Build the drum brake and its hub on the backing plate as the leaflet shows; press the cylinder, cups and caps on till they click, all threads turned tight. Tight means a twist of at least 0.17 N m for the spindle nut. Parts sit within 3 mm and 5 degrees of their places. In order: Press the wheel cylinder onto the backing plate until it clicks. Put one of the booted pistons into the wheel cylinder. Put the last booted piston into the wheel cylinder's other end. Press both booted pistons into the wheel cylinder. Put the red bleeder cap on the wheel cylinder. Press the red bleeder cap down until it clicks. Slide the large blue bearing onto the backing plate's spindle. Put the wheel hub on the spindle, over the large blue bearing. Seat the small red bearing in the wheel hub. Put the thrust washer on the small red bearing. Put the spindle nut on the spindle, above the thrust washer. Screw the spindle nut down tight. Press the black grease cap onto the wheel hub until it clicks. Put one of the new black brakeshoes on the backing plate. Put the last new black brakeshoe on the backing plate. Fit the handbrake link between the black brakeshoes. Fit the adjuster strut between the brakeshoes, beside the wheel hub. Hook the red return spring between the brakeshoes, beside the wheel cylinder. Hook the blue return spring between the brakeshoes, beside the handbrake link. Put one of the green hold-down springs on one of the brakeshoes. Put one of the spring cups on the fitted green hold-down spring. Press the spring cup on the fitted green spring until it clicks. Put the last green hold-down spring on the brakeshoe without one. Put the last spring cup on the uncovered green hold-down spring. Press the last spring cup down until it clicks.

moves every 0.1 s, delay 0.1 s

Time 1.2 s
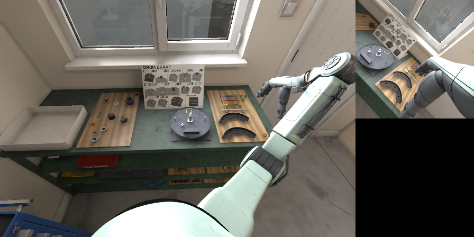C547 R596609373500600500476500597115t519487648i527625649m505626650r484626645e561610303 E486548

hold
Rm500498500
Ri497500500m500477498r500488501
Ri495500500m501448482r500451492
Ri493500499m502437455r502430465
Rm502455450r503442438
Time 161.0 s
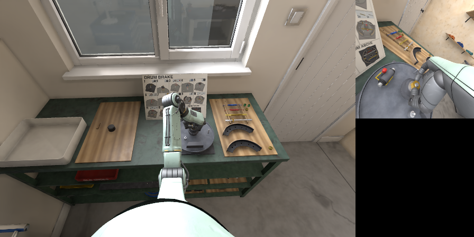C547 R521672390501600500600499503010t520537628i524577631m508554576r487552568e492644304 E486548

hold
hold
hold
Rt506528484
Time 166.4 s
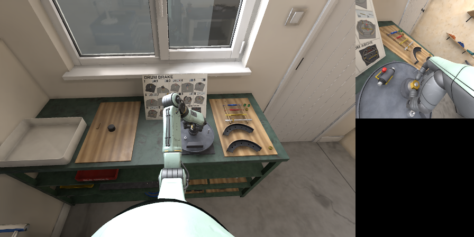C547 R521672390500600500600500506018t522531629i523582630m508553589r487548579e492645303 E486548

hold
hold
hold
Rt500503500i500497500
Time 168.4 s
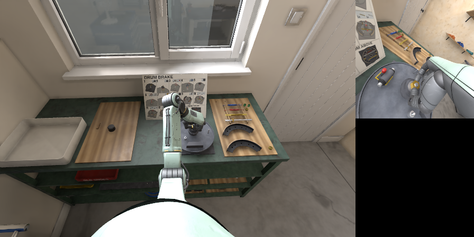C547 R521672390500600500600500503008t521536628i524574630m508553584r487549575e492644304 E486548

Rt503510496i502489495m500500499r500500499
Rt501505498i500494498
Rt500501500i500499500m500500501r500500501
Rt500499500i500501500m500500501r500500501
R500501500
R500501500t500498500i500501500
Ri499501500
Rt500495500i499505500
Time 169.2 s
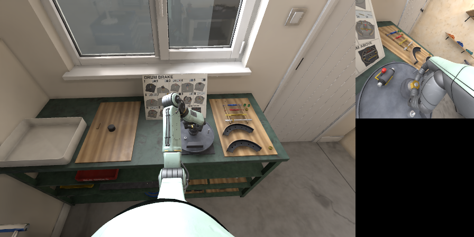C547 R521672390500600500600500503010t521535629i524576630m508553584r487549575e492644304 E486548

Rt501495500i499507500m500500502r500499502
Rt501498500i499506500m500500504r500499503
Rt501501500i499502500r500499503
R500499500500497500500i500499500m499500503r500500502
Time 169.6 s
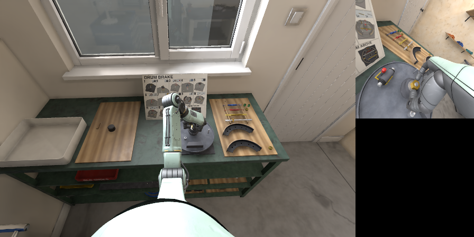C547 R521672390500600500600500503019t521530629i523582630m508553587r487549577e492644304 E486548

R500499501500491500500i500499500r500500502
R500500501500489500500
hold
hold
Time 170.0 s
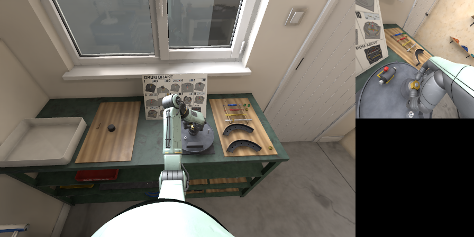C547 R521672390500600500599500513017t522531629i523582630m508553589r487548580e492646302 E486548

hold
Ri500499500
Rt501504500i501495500
hold
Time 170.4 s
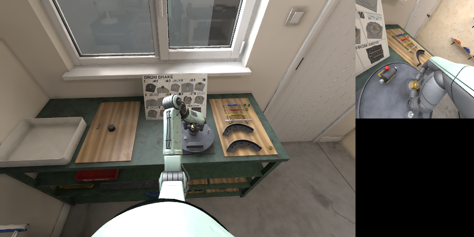C547 R521672390500600500599500514016t522532629i523581630m508553589r487548580e492646301 E486548

Rt500504500i500495500
Ri500495500
Rt500497500i500495500
Rt501501498i501497498m500500499r500500499
Rt501504498i501496498m500500498r500500498
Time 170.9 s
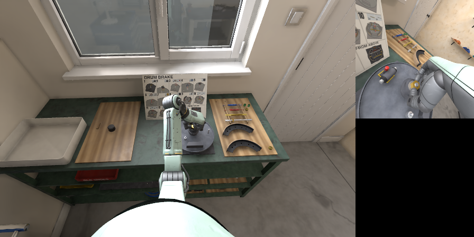C547 R521672390500600500599500514011t522534629i523576631m508553589r487548580e492646302 E486548

Rt500504499
Ri500496499m500500498r500500498
Rt500504499i500495498
Ri501494498m500500498r500501498
R500500499500505500500t500505498
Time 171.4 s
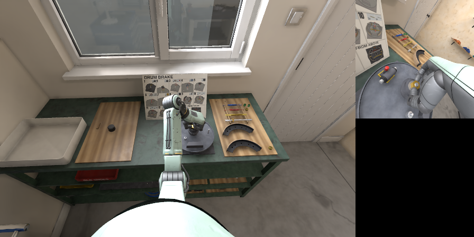C547 R521672390500600500599500514009t522536628i524575630m508553587r487548577e492646302 E486548

R500500499500511500500t500506498i501493498
R500500500500509500500i501492497m500500499r500500499
hold
Rt502507497i501491496
